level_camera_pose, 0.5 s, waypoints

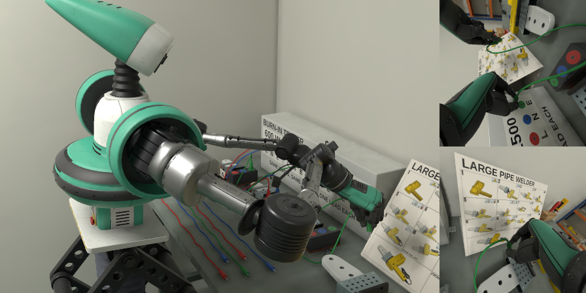R 359 594 1075, 20 97 16, 92 -13 -36, 2, tips 14 34 125, 16 58 126, 7 44 68, -10 42 60, -22 40 54. L 351 612 1268, 68 65 33, -43 0 90, 1, tips 13 -36 125, 16 -59 126, 7 -44 67, -10 -41 60, -21 -41 54. Base. Camera 1559, -1 34 94, 100 2 0
R590648519520597516592487464002t500500500i500500500m500500500r500500500l500500500 L588653567568565533457500590001t500500500i500500500m500500500r500500500l500500500 B500500500

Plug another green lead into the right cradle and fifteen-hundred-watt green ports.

R590648519520597516592487464000t501507498i501493498l501500499 L591660568568565533456500590000t501492498i501507498r500500499
